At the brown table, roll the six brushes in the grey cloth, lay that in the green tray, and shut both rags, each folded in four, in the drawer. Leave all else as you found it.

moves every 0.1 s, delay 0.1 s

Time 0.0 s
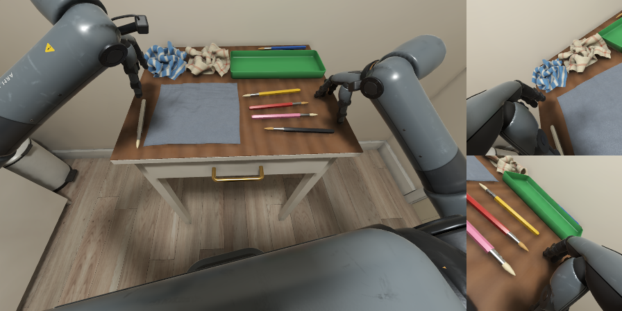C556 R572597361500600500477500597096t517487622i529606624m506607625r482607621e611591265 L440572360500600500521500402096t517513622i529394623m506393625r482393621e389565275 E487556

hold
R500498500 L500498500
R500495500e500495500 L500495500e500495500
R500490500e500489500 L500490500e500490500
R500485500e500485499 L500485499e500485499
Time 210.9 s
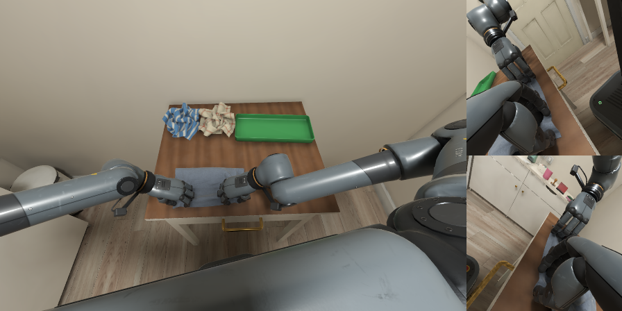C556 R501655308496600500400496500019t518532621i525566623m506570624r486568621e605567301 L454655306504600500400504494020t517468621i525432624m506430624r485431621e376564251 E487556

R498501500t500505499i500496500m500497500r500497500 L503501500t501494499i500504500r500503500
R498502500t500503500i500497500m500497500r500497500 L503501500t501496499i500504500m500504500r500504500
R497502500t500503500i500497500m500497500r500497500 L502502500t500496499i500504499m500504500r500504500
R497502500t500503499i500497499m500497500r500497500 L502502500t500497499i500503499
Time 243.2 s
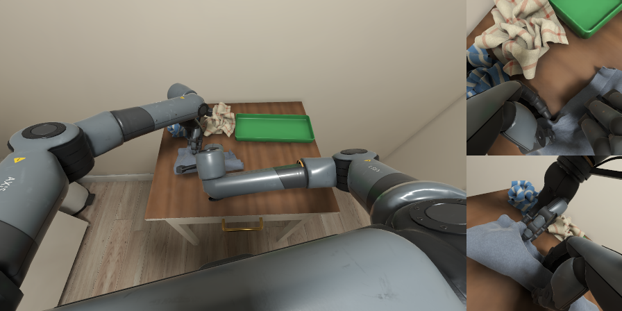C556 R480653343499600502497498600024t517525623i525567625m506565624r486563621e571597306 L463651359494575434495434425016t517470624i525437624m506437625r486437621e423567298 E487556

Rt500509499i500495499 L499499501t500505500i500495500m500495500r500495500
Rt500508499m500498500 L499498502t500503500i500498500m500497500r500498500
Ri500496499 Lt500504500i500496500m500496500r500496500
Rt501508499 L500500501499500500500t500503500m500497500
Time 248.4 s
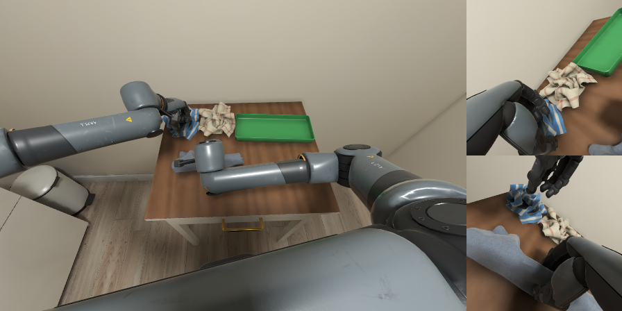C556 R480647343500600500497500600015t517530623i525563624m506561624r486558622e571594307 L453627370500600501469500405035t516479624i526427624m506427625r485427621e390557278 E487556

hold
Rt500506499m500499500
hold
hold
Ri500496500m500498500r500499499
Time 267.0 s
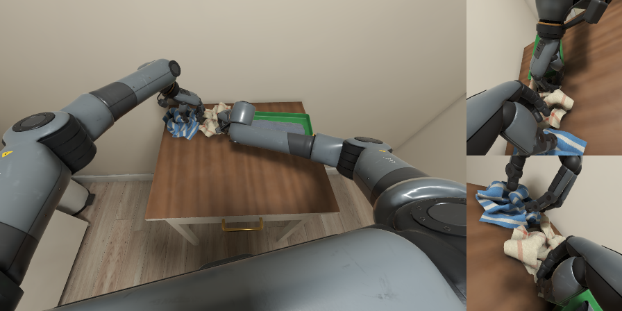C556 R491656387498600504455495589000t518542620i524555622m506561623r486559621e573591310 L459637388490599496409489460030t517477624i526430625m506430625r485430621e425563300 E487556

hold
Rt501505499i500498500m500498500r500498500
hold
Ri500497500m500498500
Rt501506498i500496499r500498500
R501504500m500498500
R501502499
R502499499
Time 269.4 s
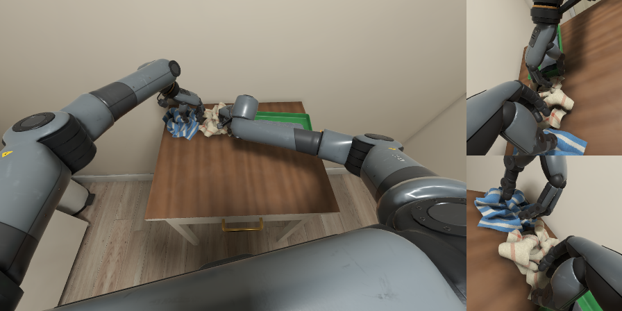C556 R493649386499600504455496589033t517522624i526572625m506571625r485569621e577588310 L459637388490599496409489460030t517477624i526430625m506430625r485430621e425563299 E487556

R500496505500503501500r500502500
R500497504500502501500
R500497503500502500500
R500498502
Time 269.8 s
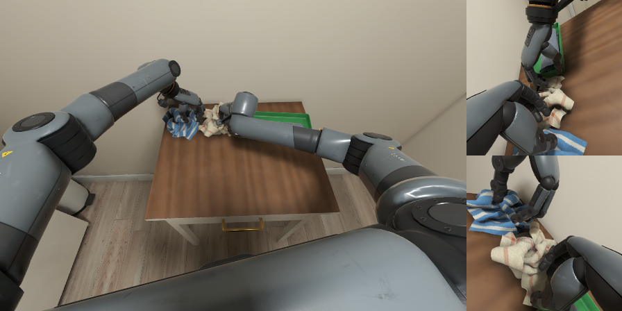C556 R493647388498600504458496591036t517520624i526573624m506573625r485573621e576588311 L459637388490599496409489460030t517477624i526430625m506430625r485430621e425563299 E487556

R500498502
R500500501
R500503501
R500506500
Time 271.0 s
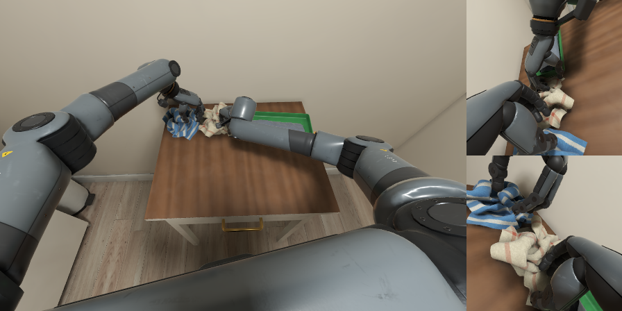C556 R493653390498600504460496591036t517520624i526573624m506573625r485573621e573590310 L459637388490599496409489460030t517477624i526430625m506430625r485430621e425563299 E487556

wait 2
R500500500
R500502500
R499503500
R500504500
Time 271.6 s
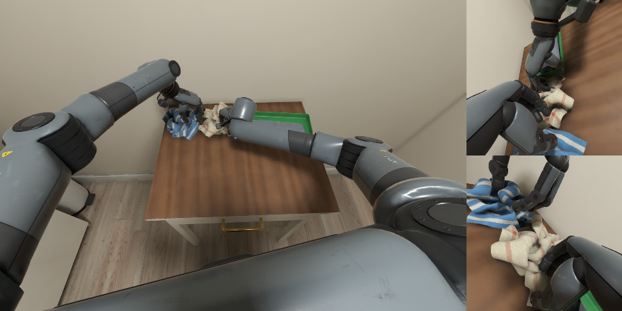C556 R493654390498600504459496591036t517520624i526573624m506573625r485573621e573591310 L459637388490599496409489460030t517477624i526430625m506430625r485430621e425563299 E487556

R500503500
R501504500
hold
R501505500
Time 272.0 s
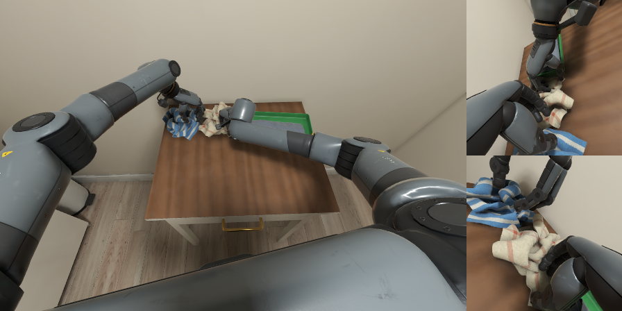C556 R492655390498600504459496591036t517520624i526573624m506573625r485573621e572591310 L459637388490599496409489460030t517477624i526430625m506430625r485430621e425563300 E487556

hold
R501504500t500501500
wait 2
Rr500497500
R500504501t501507499i500497500m500498500r500494500
R500504503t501513498i500494499m500496499
R500504503t502517497i499492499m500495499
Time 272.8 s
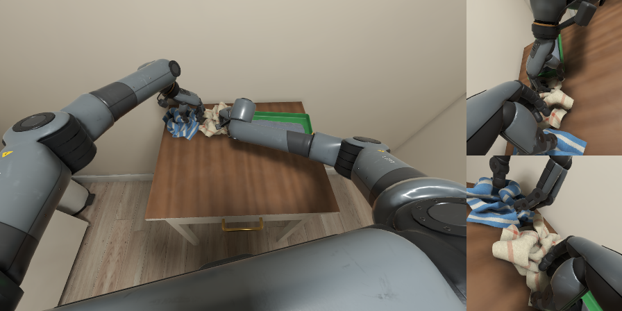C556 R492655390498600504459496591036t517520624i526572624m506573625r485571621e572591310 L459637388490599496409489460030t517477624i526430625m506430625r485430621e425563300 E487556

R499504503t501513497i499493499m500495499r500498500
R499503503t501509498i500494499m500496499r500497500
R500503502t500505499i500495499m500496500r500496500
R500503502t500504499i500496499m500497500r500496500
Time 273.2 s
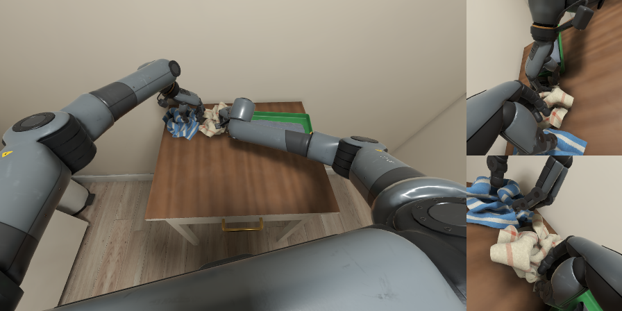C556 R492655391498600504459496591011t518538620i525563623m506566623r486566621e571591310 L459637388490599496409489460030t517477624i526430625m506430625r485430621e425563299 E487556

R499503503i500496500m500497500r500497500
R499503504t500503500i500496500m500497500r500497500
R499503504t500503500
Rt500504500i500498500m500498500r500497500
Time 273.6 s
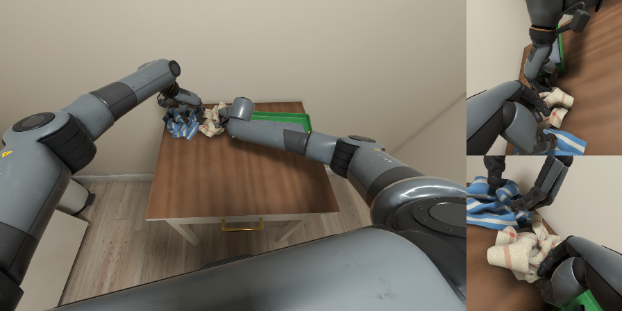C556 R491655393498600504459495591003t518541620i525559622m506562623r486562621e570591311 L459637388490599496409489460030t517477624i526430625m506430625r485430621e425563300 E487556

R500504501t500505499i500498500m500497500r500497500
Ri500497500r500497500
Rt501506498m500497499
Ri500497499m500497499r500498500
Rt501507498i500496499m500497499
hold
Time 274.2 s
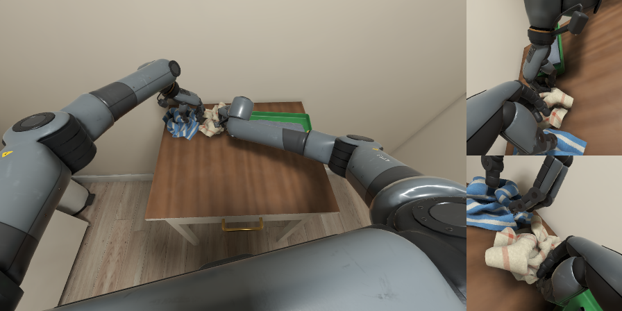C556 R491655394498600504459495591000t518541621i524556623m506559623r487557621e569591312 L459637388490599496409489460030t517477624i526430625m506430625r485430621e425563300 E487556

hold
R501503500t501508498m500497500r500499500
R501500499
R502496499t501508497i500495498r500498500
R502492498t501509497i499494498m500496499
R502490496
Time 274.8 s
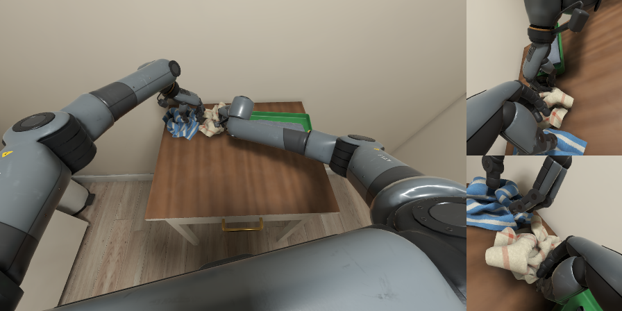C556 R491655393498600504459496591000t518542622i524557624m506558624r487555621e570590311 L459637388490599496409489460030t517477624i526430625m506430625r485430621e425563299 E487556

R502490494
R504490493500499500500i499493498r500499500
R505491493500498500500m500497499
R505492492500497500500t501509497i499492498
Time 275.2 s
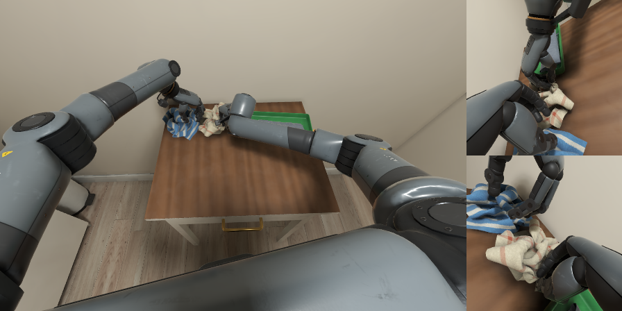C556 R492650391498600504459496591000t518542622i524557624m506557624r487554621e573589311 L459637388490599496409489460030t517477624i526430625m506430625r485430621e425563299 E487556

R505492492500497500500m500496499r500499500
R504493491499497500500t501510496
R504493491t501511496i499492497r500499500
R505492491500498500500m500496498r500499500
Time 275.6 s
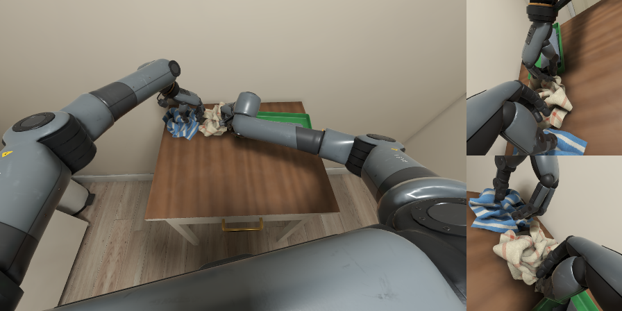C556 R494647387498600504455496589000t517541622i524556624m506556624r487553621e578588310 L459637388490599496409489460030t517477624i526430625m506430625r485430621e425563299 E487556

R505492492500497500500
R504494493500497500500
R503495494
R502497496500499500500
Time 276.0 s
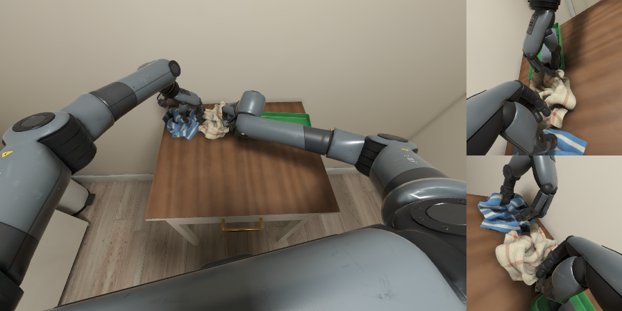C556 R496644384498600504452496588000t517541622i524556624m506556624r487552621e583587308 L459637388490599496409489460030t517477624i526430625m506430625r485430621e425563299 E487556

R502498498
hold
hold
hold
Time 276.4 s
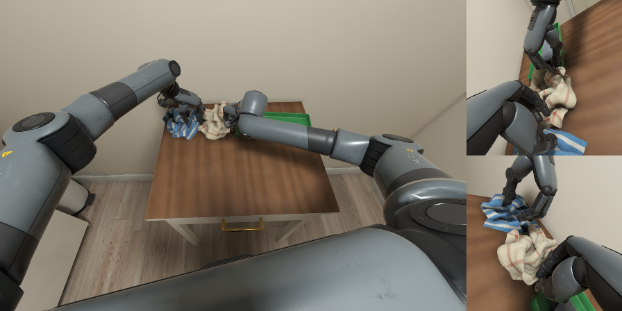C556 R497643382498600504451496587000t517541622i524556624m506556624r487552621e584586308 L459637388490599496409489460030t517477624i526430625m506430625r485430621e425563299 E487556

R501499497500499500500
R503499493
R506498489500498500500
R508498486500497500500
R509499484500497500500e515494494
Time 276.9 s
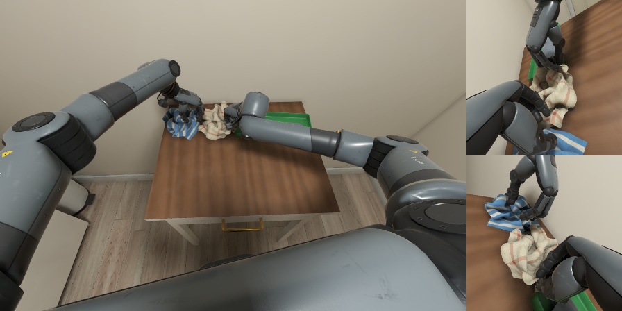C556 R499643380498600504450496586000t517541622i524556624m506556624r487552621e587586306 L459637388490599496409489460030t517477624i526430625m506430625r485430621e425563299 E487556

R509498483500497499500
R509498482500497500500
R509498483500497500500
R509498483500496500500
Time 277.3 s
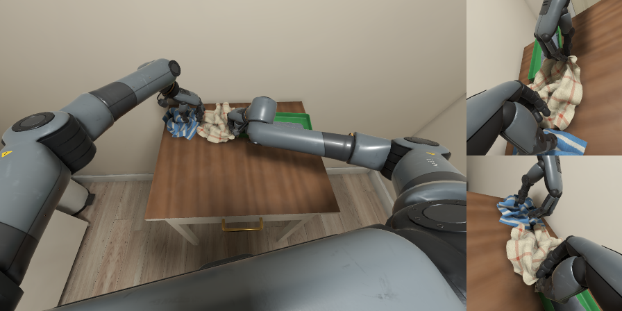C556 R502642372498600504446496584000t517541622i524556624m506556624r487552621e594583303 L459637388490599496409489460030t517477624i526430625m506430625r485430621e425563299 E487556

R508498483500496500500
R507499486
R506499489499498500500
R504499492
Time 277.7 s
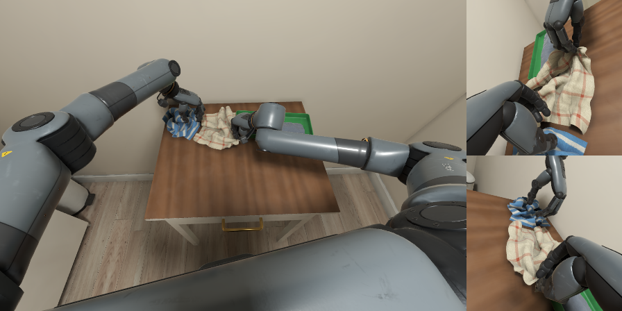C556 R506641365497600504442495581000t517541622i524556624m506556624r487552621e599581299 L459637388490599496409489460030t517477624i526430625m506430625r485430621e425563299 E487556

R503500495500499500500
R502500497
hold
hold
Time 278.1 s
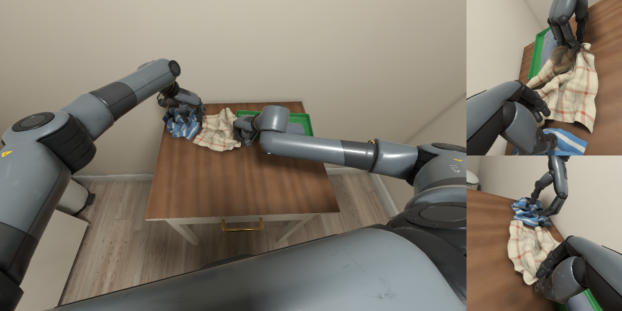C556 R508641363497600503440496580000t517541622i524556624m506556624r487552621e601580297 L459637388490599496409489460030t517477624i526430625m506430625r485430621e425563299 E487556

hold
L501501497500501499500t500502500i500498500m500498500r500498500
L503504494501502498500
L506507490502503497500
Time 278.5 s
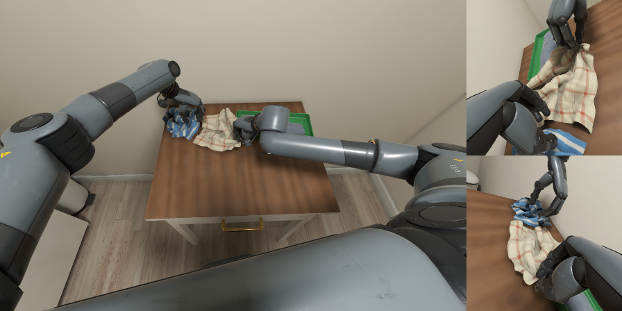C556 R507641363497600503440496580000t517541622i524556624m506556624r487552621e601580297 L459637388491599496409490461030t517477624i526430625m506430625r485430621e424563299 E487556

L507508487502504495500
L508510485502505494500
L509511485502506495500
L508512486502506495500
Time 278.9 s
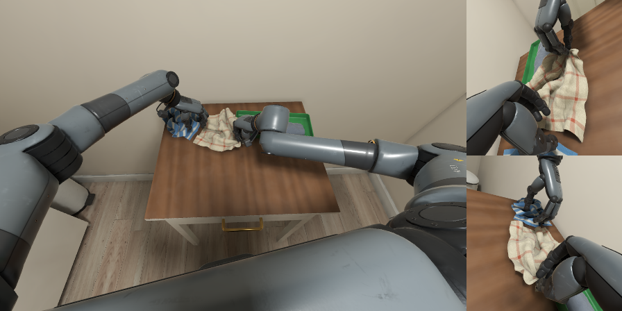C556 R507641363497600503440496580000t517541622i524556624m506556624r487552621e601580297 L463641383497600499406497466033t517478624i526428625m506428625r485428621e417567296 E487556

R500500500 L508513487502505494500
L506515490
L504517493500501499500
L503516496
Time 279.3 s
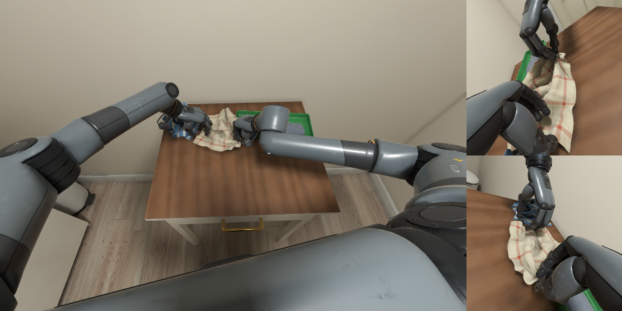C556 R507641363497600503440496580000t517541622i524556624m506556624r487552621e601580297 L466647377504600502404504473033t517478624i526428625m506428625r485428621e415572293 E487556

L502513498
L501509499
L500506499
L500503500
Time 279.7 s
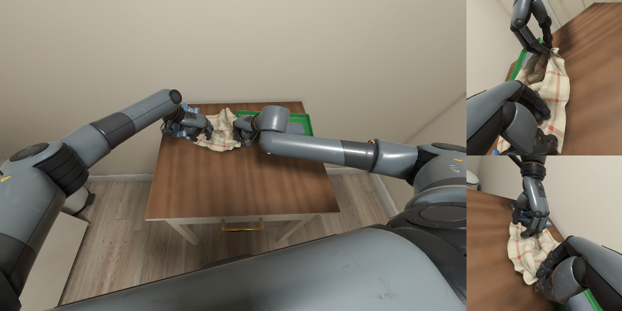C556 R507641363497600503440496580000t517541622i524556624m506556624r487552621e601580297 L467653376504600501404504473033t517478624i526428625m506428625r485428621e417575292 E487556

hold
hold
hold
L501500499e500496501
L502500498
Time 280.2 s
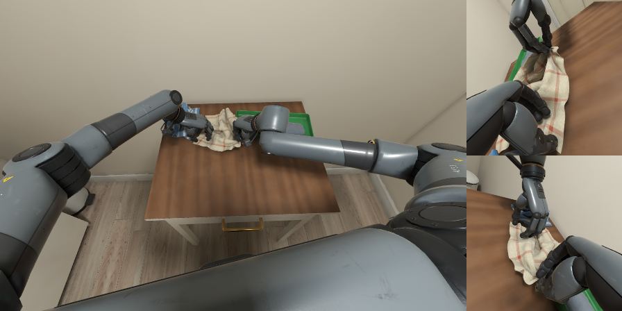C556 R507641363497600503440496580000t517541622i524556624m506556624r487552621e601580297 L467653376504600501404504473033t517478624i526428625m506428625r485428621e417575292 E487556

L502500498
hold
hold
hold
